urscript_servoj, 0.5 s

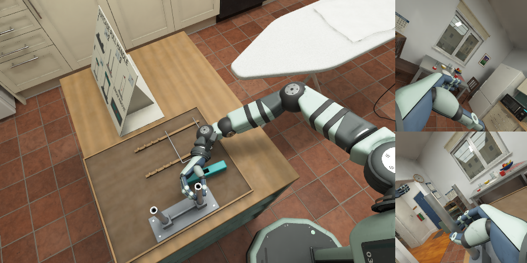R joints 67 61 85 81 -16 -57 -16, 502 -181 125, -41 91 -2, 91 41 4, 14, tips 13 25 105, 18 52 106, 4 51 105, -10 50 102. L joints 142 79 79 141 46 27 41, 466 186 422, 58 -82 -4, -82 -58 0, 81, tips 13 10 103, 18 -89 104, 3 -89 105, -11 -90 102. Torso joints 687. Base. Camera 463 -14 794, 7 -49 -87, -100 -6 -5
servoj([1.1669, 1.0583, 1.4830, 1.4148, -0.2833, -1.0021, -0.2750]) # right
rq_move(211) # right
set_thumb([0.013, 0.025, 0.105]) # right
set_index([0.018, 0.052, 0.106]) # right
set_middle([0.004, 0.051, 0.105]) # right
set_ring([-0.010, 0.050, 0.102]) # right
servoj([2.4836, 1.3798, 1.3716, 2.4571, 0.7995, 0.4708, 0.7222]) # left
rq_move(0) # left
set_thumb([0.013, 0.010, 0.103]) # left
set_index([0.018, -0.089, 0.104]) # left
set_middle([0.003, -0.089, 0.105]) # left
set_ring([-0.011, -0.090, 0.102]) # left
set_torso([0.687])
set_base([0.000, 0.000, 0.0000])

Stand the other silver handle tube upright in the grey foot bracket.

servoj([1.1670, 1.0581, 1.4817, 1.4161, -0.2828, -1.0000, -0.2758]) # right
rq_move(176) # right
set_thumb([0.013, 0.018, 0.105]) # right
set_index([0.018, 0.059, 0.105]) # right
set_middle([0.004, 0.058, 0.106]) # right
set_ring([-0.010, 0.059, 0.102]) # right
set_base([0.000, 0.000, -0.0002])
